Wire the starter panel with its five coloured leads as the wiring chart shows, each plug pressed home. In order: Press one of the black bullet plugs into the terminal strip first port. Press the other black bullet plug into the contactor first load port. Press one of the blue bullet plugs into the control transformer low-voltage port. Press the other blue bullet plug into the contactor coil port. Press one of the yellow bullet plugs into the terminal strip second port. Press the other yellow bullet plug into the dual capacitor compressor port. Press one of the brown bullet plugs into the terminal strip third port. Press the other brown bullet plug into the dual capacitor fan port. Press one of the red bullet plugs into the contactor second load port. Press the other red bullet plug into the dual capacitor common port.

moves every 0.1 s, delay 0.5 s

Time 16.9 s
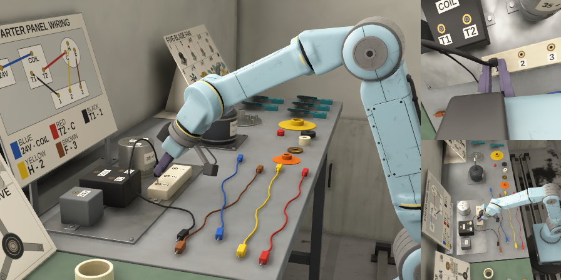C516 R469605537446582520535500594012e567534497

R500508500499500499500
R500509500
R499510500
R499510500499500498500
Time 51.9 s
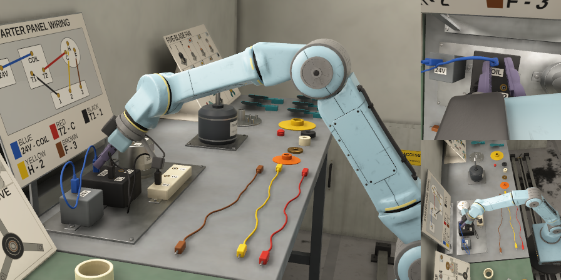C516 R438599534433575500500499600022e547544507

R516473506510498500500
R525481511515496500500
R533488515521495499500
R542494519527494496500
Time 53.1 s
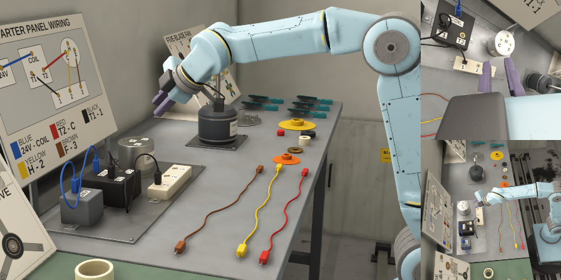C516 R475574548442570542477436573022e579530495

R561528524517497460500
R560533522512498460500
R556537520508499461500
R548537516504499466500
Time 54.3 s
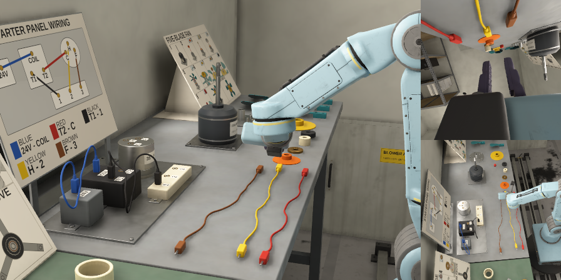C516 R539605571519558579403498525022e586529495

hold
hold
hold
R500502504
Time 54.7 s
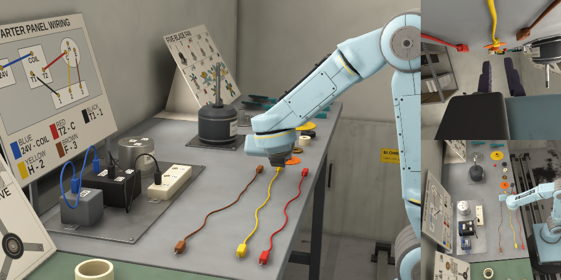C516 R540609572521557579403500526022e583530496

R501504510500499500500
R502509517
R503513520
R502514515
R501513509
R500510504
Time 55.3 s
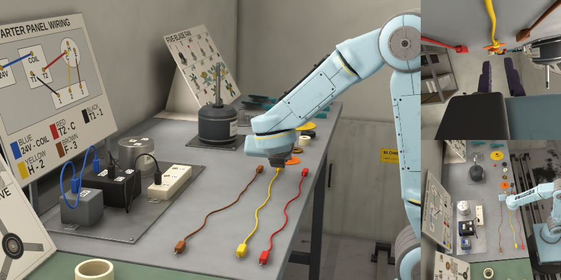C516 R540610574521557579403500525022e582530497

R500506501
hold
R500501500500500499478
hold
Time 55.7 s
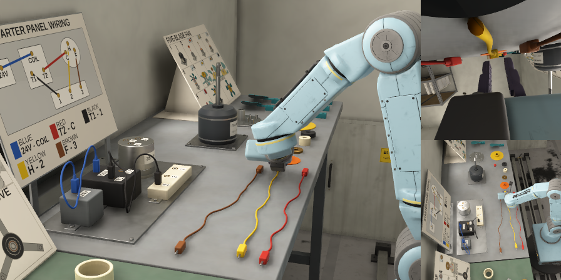C516 R541615580520557579403500525022e576531500

hold
hold
hold
hold
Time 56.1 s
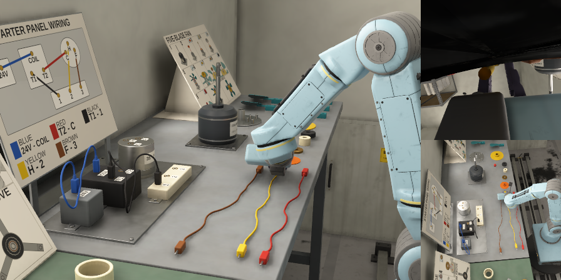C516 R541617581521557579403500525022e575532501

hold
R500497500500500501500
R500494499
R499488499500500502500
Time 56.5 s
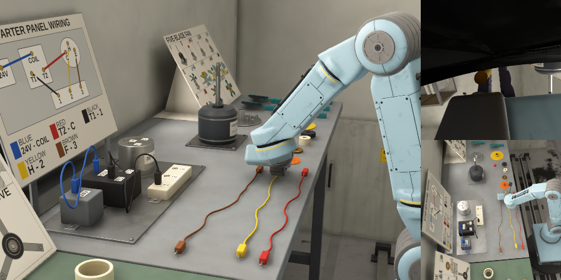C516 R541617581521557579403501525012e575532501

R496481498500501504500
R491474496501502510500
R484471494501503517500
R477472491500505524500
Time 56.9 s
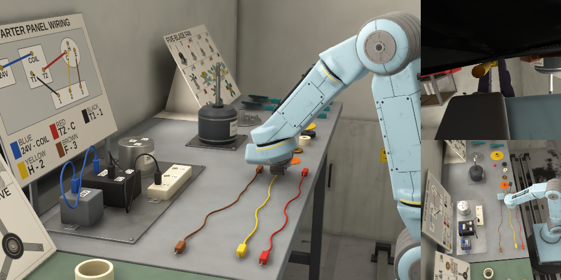C516 R541616581520557579403500525012e576531500

R471474488499507530500
R466479485496509534500
R462485483492510537500
R458492482489511539500
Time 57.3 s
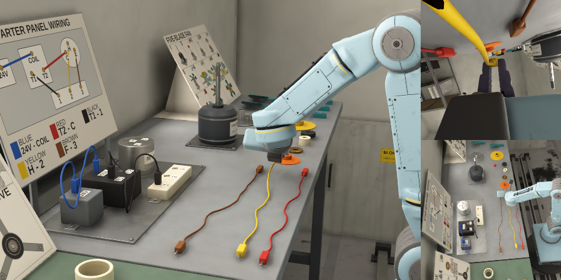C516 R537606579514559579405485527012e584530497

R459498482487513537500
R459500482483514535500
R460501482480514533500
R460501481478515530500
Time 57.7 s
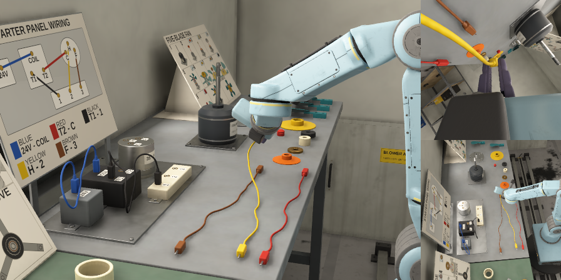C516 R522596573492566575428444541012e589529494

R460501481476516527500
R460501481474517524500
R462501481473517521500
R464502482474517517500
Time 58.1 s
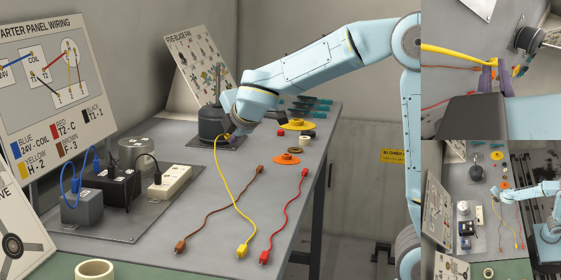C516 R504596565469572562475431568012e586529495

R467504483475516514500
R473508486479513510500
R479510489484510507500
R486511492489507504500
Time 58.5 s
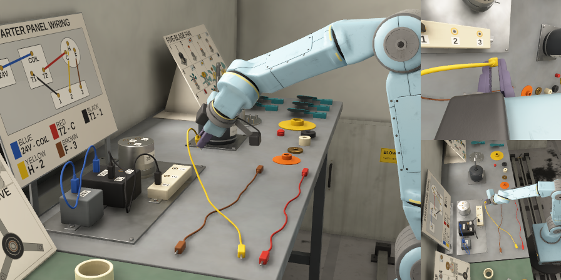C516 R487596556455578543517460590012e578531497

R492511496493505502500
R497508499
R499506499
hold
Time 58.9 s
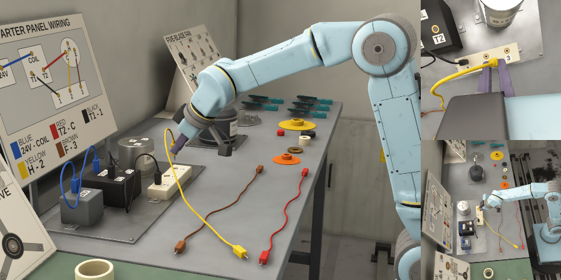C516 R475599550449581528540494591012e570533500

hold
hold
hold
hold
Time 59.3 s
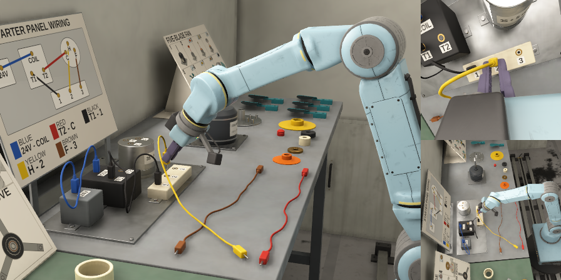C516 R473603549448582525544500590012e568534501

R500501500499500500500
R500504500
R501506500499500500500
R501506500
R500505500
R500505500
R500505500
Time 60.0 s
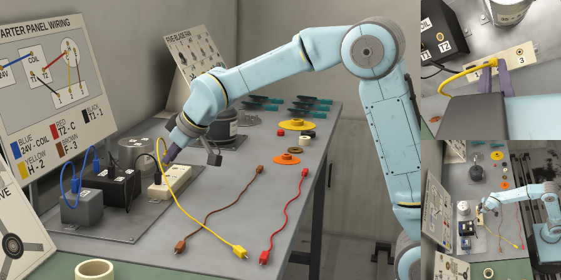C516 R473603549448582525544501590012e567534501

R500506500499500499500
R500507500
R500508500
R500508500
